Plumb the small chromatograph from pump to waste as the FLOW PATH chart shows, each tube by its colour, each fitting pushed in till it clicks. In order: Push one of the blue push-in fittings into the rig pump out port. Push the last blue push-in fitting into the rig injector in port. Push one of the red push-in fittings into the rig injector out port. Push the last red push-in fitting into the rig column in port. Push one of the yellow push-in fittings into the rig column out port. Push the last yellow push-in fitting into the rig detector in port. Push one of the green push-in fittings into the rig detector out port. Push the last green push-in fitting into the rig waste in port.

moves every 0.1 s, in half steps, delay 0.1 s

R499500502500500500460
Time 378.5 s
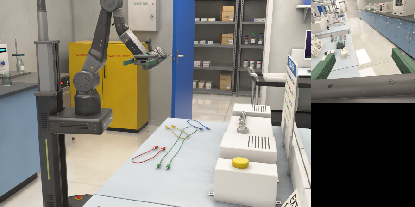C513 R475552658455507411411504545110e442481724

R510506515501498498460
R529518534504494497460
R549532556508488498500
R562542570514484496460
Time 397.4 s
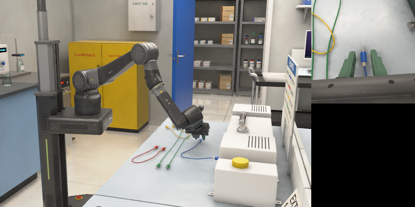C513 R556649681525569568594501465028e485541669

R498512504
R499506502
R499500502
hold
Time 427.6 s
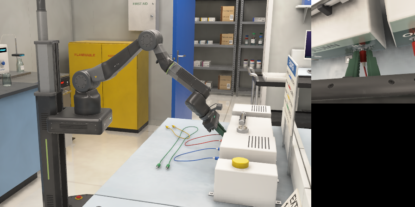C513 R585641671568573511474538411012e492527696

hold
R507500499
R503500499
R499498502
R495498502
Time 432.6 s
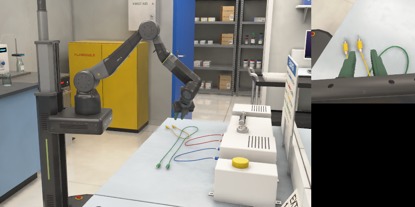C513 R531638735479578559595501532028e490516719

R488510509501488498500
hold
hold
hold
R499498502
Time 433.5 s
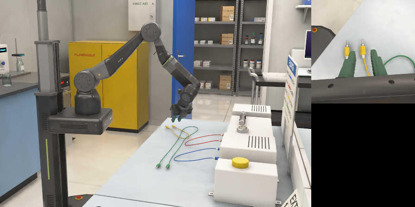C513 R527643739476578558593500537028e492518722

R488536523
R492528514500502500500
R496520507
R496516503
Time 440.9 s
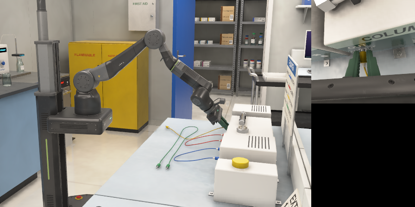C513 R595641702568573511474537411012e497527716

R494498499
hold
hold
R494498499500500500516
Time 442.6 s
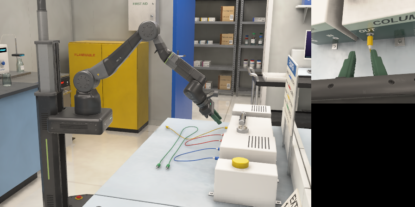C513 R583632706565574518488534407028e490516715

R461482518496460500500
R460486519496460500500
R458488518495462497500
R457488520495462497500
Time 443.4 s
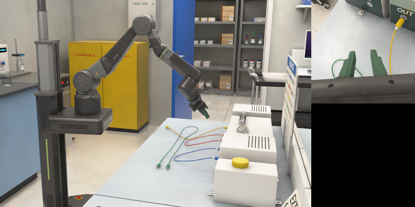C513 R566628714548575546543525413028e484510711

R456496519496462495500
R455500521497462496500
R455502521498462495500
R454502518498462495500
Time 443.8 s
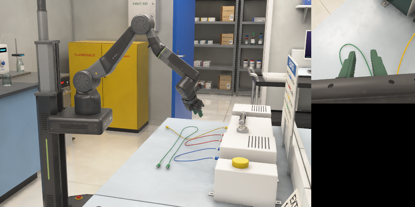C513 R556627718536574556567521429028e482509709

R454502518498462495500
R456504519498462495500
R456506519498462495500
R456508519498462495500
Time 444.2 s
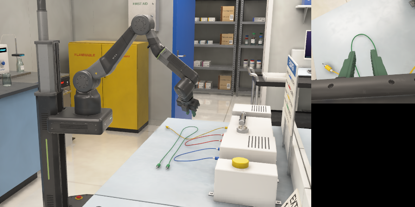C513 R547628722522574564585516451028e482509709

R457508518499462493500
R457508518499462493500
R457510516499462493500
R457512516501462494500
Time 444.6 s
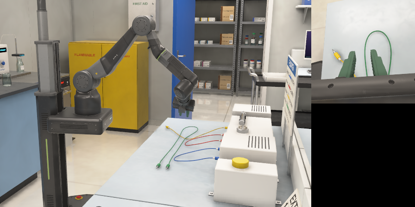C513 R537630726508574567597511477028e483510710

R460514515501462494500
R460514515501462494500
R463514514503462495500
R464516512503462495500
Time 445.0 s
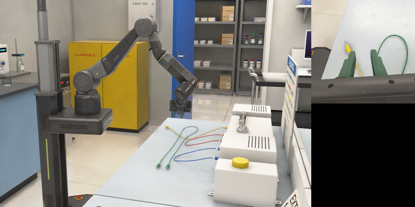C513 R529633729492573568600506506028e486512711

R465518511503462495500
R467518512503464495500
R470516509503470495500
R476516507502478496500
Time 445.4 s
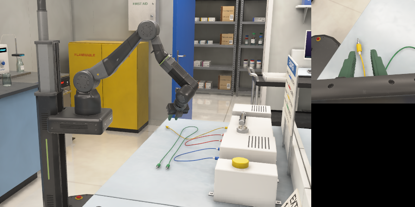C513 R522637731476572565594501533028e489516714

R484510505501488498500
hold
hold
R500498500
hold
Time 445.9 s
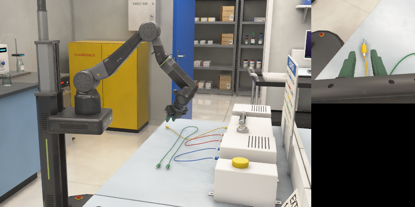C513 R519639732472572564592500540028e491517715

hold
R491512516500502500500
R486528531500504500500
R486536535500504500500
R488538530500504500500
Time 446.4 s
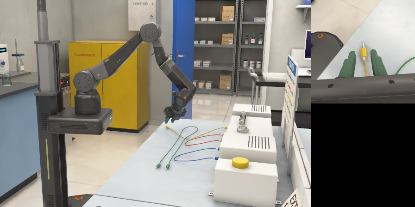C513 R518643736473572564592500538028e492518716

R491534520
R494526511
R495520504
R497514501
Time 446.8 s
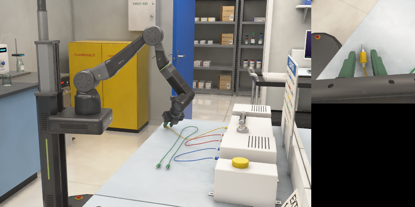C513 R516650740474572565593500537028e495522718

hold
hold
R500502500498500499472
hold
hold
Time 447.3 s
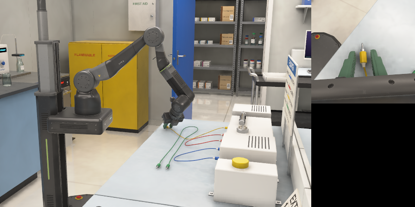C513 R516651740474572565593500537028e496524718

hold
hold
hold
hold
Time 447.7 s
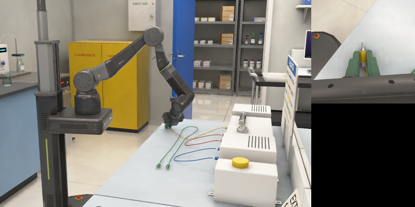C513 R516651740474572564593500537012e496524719

hold
R509474500500504500500
R522450501501508498500
R529444502502520496500
R530456503501532498500
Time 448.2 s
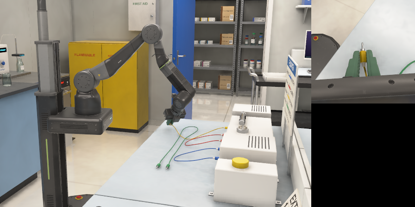C513 R520645740478572566595499533012e493520719

R533466502501538498500
R533472502502538496500
R533476502500538496500
R534478500500538496500
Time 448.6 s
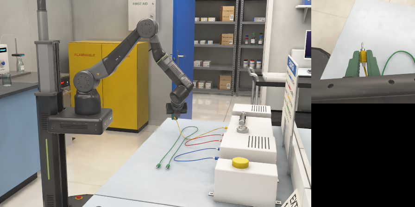C513 R527638740498572570600497505012e488513717

R537480499500538496500
R539484498500540496500
R539486498500540496500
R539488498500538496500
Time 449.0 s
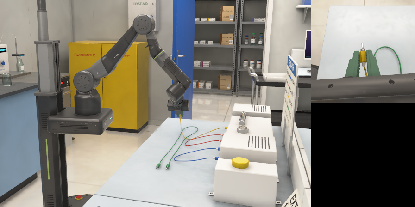C513 R536634740521572567597495476012e484509716

R541490499497538496500
R542490498497538496500
R543492496498538495500
R543496496500538496500
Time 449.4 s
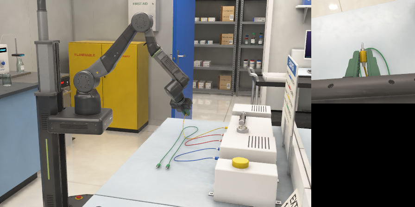C513 R545632740540572557586492449012e481506718

R543496496500538496500
R544496494498538495500
R545498492498538495500
R545502492497538496500
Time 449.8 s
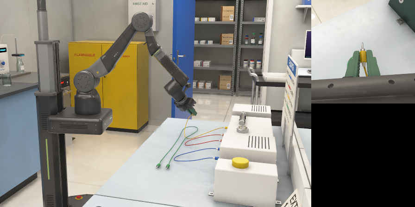C513 R555632738557570543568489427012e481505721

R545504492496538498500
R545504492496538498500
R545504492496538498500
R546504491496538498500
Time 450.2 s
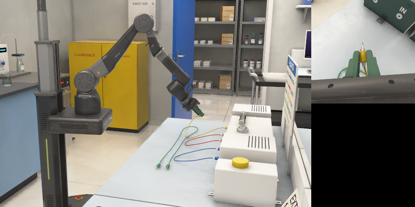C513 R566633737568570523544487411012e483507725

R544506490497538496500
R545506488497538496500
R546506486498538495500e522526535
R545506488497538494500
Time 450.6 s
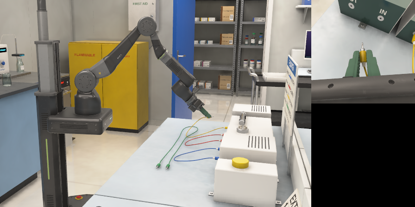C513 R576635734572569501517485403012e487511730

R547506489495538493500
R543510484496538498500
R540510485498538504500
R539512487498534508500
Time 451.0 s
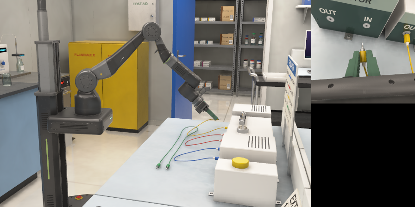C513 R586638731571567479488482402012e492518736

R541514488500524509500
R540512490502514505500
R524506493502506501500
hold
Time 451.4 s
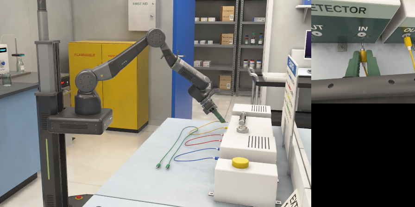C513 R595641729563571468473481406012e498526736

hold
R498498499500500500500
hold
hold
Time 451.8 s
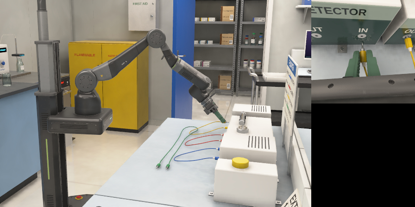C513 R595641729563571468473481406012e498527735

R506498497
R514498494
R517498493
R514498494
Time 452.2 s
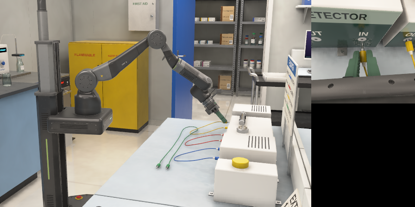C513 R597641728563571468473481406012e499528735

R512498495
R509498496
R514498496
R519498494
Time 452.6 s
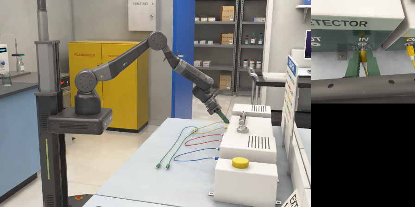C513 R600641728563571468473481406012e500529734

R520500493
R522500493
R522500493
hold
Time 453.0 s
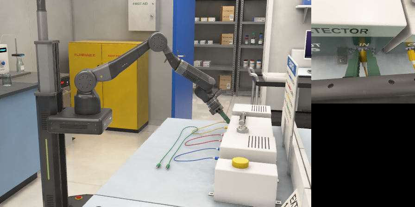C513 R602641727562571467473481406012e501532733

hold
R508498498
R504498497
R498498499
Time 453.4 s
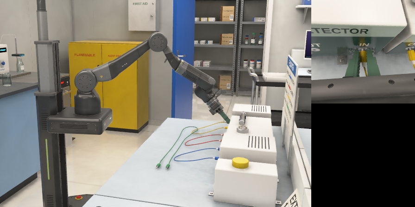C513 R602641727562571467473481406012e501531733

R496498500
R493498501
hold
hold
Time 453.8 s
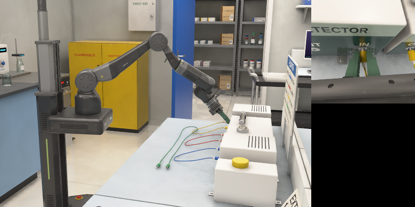C513 R602641727563570468473481406012e501531733

R494498499500502500516
hold
hold
R497496501
hold
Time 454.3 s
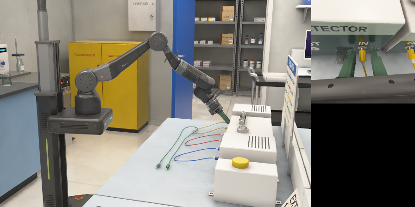C513 R601641727563570467472481406028e501530733

hold
hold
hold
R477478497
R456460490500502500500
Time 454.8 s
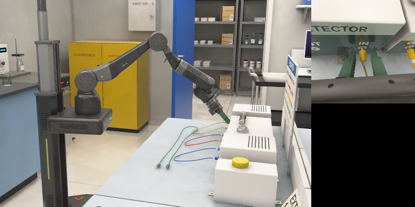C513 R601641727563571467472481406028e501531734

R439452470503514499500
R434460449504528500500
R434468433503536499500
R432476423504538497500
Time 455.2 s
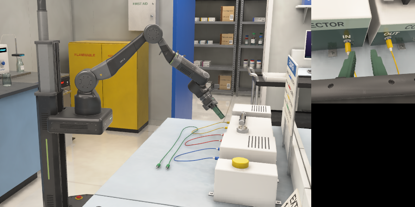C513 R590632721560571462463483409028e494519732

R430482415504536497500
R430484410504536497500
R432488407501536498500
R434492408501534498500
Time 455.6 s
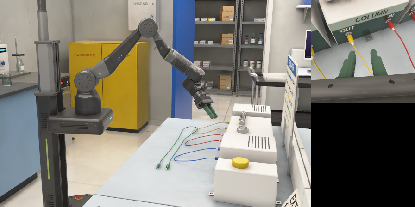C513 R576628703549571450439486422028e488512727

R435494406502532496500
R436496404502530496500
R437498405499530497500
R439500406499530497500
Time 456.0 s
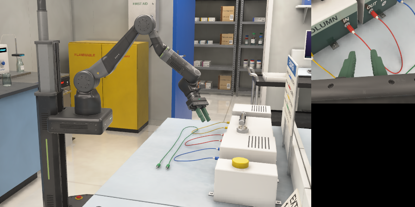C513 R562627683538571440422489438028e484509718

R438502408499528497500
R436504407499528497500
R439506406500528496500
R441506407500528496500
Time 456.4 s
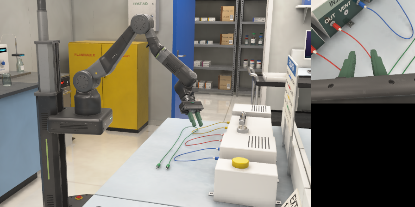C513 R549628662525570433410491456028e481508708

R441508407499530497500
R441510407499530497500
R440512409500530496500
R439512411498530495500
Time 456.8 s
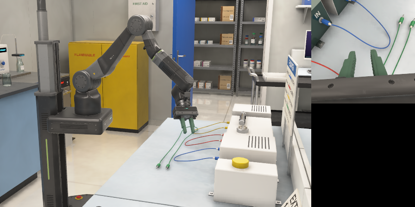C513 R536630641512570430403494477028e479510697

R439516411497532496500
R441518411497534496500
R442522414497536496500
R444522422497534496500
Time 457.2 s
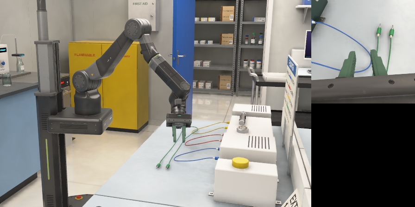C513 R524634621497569428400497501028e477515685

R453520439497526496500
R465516459497518496500
R482510479498510499500
hold
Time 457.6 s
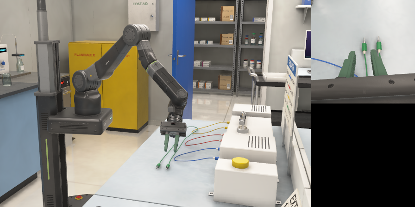C513 R514639607484569429402500521028e476521675

hold
R498498504
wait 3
R498496504
hold
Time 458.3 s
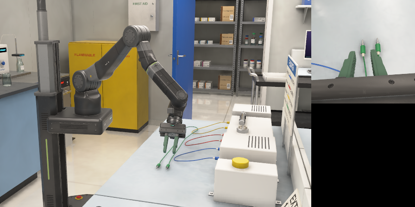C513 R513639606483568429403500523028e476521675

hold
hold
R497512485
R493526467500502500500
R490536463500504500500
